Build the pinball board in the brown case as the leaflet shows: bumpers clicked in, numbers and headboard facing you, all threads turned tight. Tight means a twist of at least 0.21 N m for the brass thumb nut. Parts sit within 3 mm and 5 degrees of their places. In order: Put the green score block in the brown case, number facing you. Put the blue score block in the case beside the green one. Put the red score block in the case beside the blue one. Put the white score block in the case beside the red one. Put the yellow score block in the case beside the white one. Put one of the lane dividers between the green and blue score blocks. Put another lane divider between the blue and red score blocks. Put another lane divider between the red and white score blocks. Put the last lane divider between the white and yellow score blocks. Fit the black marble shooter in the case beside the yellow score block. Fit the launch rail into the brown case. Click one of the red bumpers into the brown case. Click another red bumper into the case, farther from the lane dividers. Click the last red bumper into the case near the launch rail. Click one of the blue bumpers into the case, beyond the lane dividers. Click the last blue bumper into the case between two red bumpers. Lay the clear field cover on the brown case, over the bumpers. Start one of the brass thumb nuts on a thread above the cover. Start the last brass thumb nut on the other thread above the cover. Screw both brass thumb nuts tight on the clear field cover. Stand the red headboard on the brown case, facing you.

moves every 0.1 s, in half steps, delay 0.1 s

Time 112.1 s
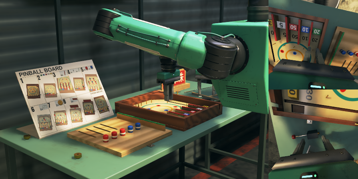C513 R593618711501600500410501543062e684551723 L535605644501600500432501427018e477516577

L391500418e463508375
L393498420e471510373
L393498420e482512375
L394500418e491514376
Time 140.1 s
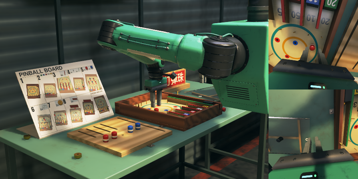C513 R591606731501600499432500427014e683545723 L525617664501600500432501427032e481526589

L456484428
L442496407498500499500
L434498394e460488394
L432498388
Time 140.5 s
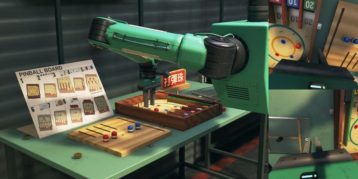C513 R591606731501600499432500427014e683545723 L515614649501600500432501427032e474523575

L432498388
L431500387e478500378
L431502387
L431504387
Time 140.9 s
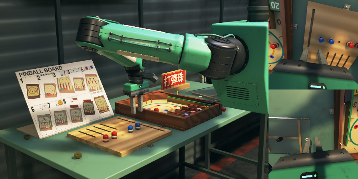C513 R591606731501600499432500427014e684545723 L500614626501600500432501427032e468522549

L432510388
L433516391
L440516403e514534385
L449516418e516534410
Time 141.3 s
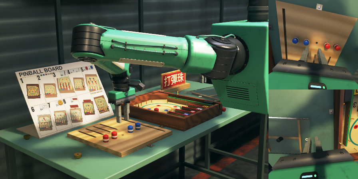C513 R591606731501600499432500427014e684545723 L485616603501600500432501427032e468526520

L465512444
L480506468
L493502486
hold
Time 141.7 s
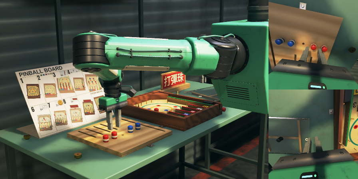C513 R591606731501600499432500427014e683545723 L478619592501600500432500427032e471531505

hold
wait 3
L502498501
hold
hold
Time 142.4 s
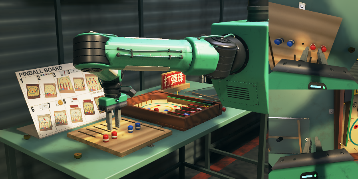C513 R591606731501600499432500427014e683545723 L478619592501600499432500427032e471531505

hold
L503504499
L503512499
L501524498
L501532498
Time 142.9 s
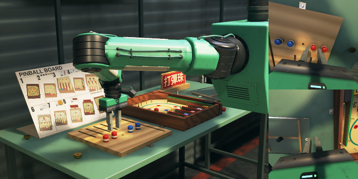C513 R591606731501600499432500427014e683545723 L479620593501600500432500427032e471531506

L501526498
L501514498
hold
hold
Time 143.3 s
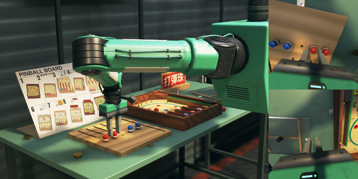C513 R591606731501600499432500427014e683545723 L479625593501600499432500427032e470533507

L501498498500500500468
hold
hold
hold
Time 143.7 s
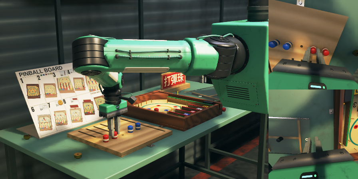C513 R591606731501600499432500427014e683545723 L479625592501600499432500427021e470533507

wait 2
L503490499
L503480499
L502464501
L504448505
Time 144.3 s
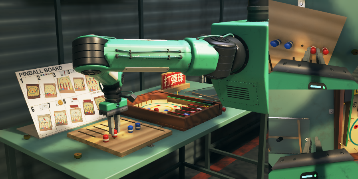C513 R591606731501600499432500427014e683545723 L479623593501600499432500427020e470533507

L511434519e499470512
L523430541e494462539
L537448575e484466583
L548472601e479474618
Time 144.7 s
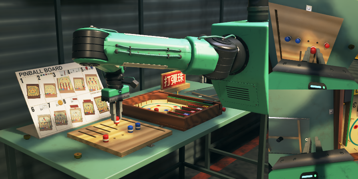C513 R591606731501600499432500427014e683546723 L482610599500600500432500427020e470527509

L555490616e482484639
L559496621e492488643
L560498623e502492645
L560498623e512498642
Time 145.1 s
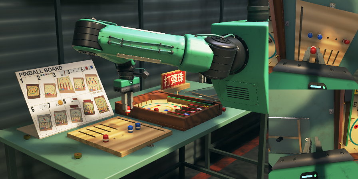C513 R591606731501600499432500427014e683545724 L494608624501600499432500427020e467523536

L560498623e521502639
L559498625e531506635
L559498625e540510632
L557498624e548516627
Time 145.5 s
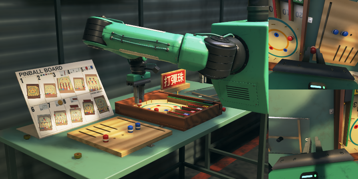C513 R591606731501600499432500427014e683545723 L506608651501600499432500427020e471522565

L558498622e555518623
L557500624e563524618
L557512624e571534614
L555526620e579544609
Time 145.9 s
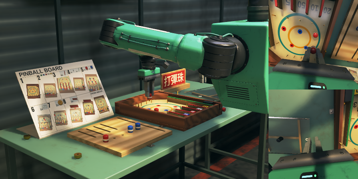C513 R591606731501600499432500427014e683545723 L519608677502600498432500427020e483525591

L548542606e579546595
L538548585e570550575
L522538553
L511522527
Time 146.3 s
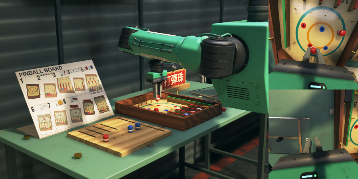C513 R591606731501600499432500427014e683545723 L530617698502600498432500427020e498534611

L499508509
hold
L498498496502500501500
hold
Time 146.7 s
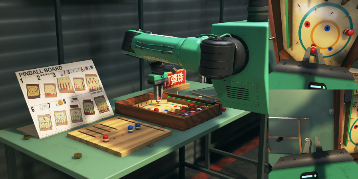C513 R591606731501600499432500427014e683546723 L530619700502600499432501427020e502538614

hold
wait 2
L498498496
hold
hold
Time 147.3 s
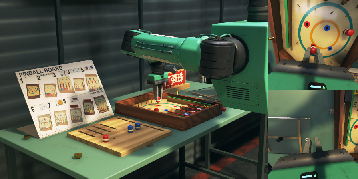C513 R591606731501600499432500427014e683546723 L530619700501600500432501427020e501537614

hold
hold
hold
L499498497
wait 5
L502502497
L505508496
L502516497
L499520497
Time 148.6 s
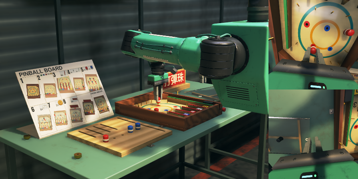C513 R591606731501600499432500427014e683546723 L530620700501600500432501427020e501538614

L499522497
L501522496
L499516497
L499518497
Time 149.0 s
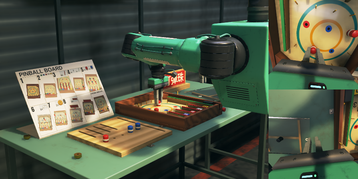C513 R591606731501600499432500427014e683546723 L530624700501600500432501427020e502541614

hold
hold
L499512497
L499506497
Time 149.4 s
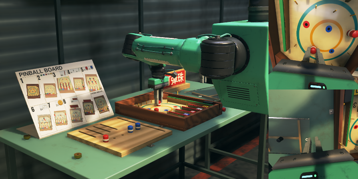C513 R591606731501600499432500427014e683546724 L530624700501600500432501427020e502541614

L499500497
L499494497
L499492497
hold
